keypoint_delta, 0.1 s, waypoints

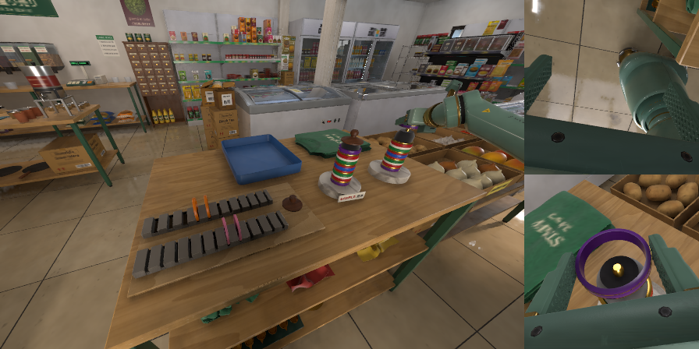R 540 197 631, 23 43 88, 97 0 -25, 70. L -456 191 64, 0 100 -1, 94 0 34, 110. Base. Head -20 34. Camera 421, 0 56 83, 100 0 0

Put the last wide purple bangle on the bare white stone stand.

R502529501509500498490500503 L500500499499501502500500502 B500500500 E504500
